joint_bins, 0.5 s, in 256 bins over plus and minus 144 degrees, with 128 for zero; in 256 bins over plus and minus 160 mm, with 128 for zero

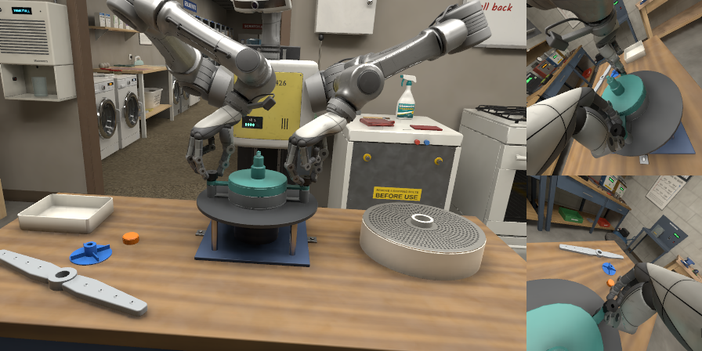R joints 117 39 -106 100 -85 93 -39, 551 -100 978, -1 -1 -100, 42 -91 0, 18, tips 16 32 134, 26 67 136, 6 66 135, -11 45 61. L joints 111 69 -108 129 96 -28 13, 552 111 977, -1 0 -100, -42 91 1, 18, tips 16 -32 134, 27 -66 136, 7 -67 135, -11 -45 62. Torso joints 631. Base. Camera 1382 57 1245, -95 -5 -31, -6 100 4

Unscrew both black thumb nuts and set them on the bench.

128 138 130 141 113 111 101 8 127 128 128 128 128 128 128 128 128 127 128 128 120 126 137 136 98 100 188 7 128 128 128 128 129 128 128 128 128 127 127 127 128 128 128 128
